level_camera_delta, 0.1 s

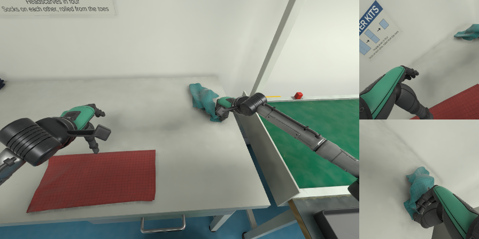R 184 522 507, -4 99 13, -31 -14 94, 5, tips 15 32 124, 21 54 126, 4 50 126, -13 51 122, -28 57 110. L -240 382 307, -2 96 26, 11 26 -96, 96, tips 15 13 123, 21 -106 124, 4 -106 125, -12 -107 122, -28 -104 103. Base. Head -6 41. Camera 1319, 1 73 68, 100 -1 0

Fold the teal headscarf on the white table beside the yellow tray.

R501505500500500500495t500505500i500494499m500496500r500496499l500494500 L500500501500500500500t500499500i500500500m500500500r500500500l500499500 B500500500 E500501
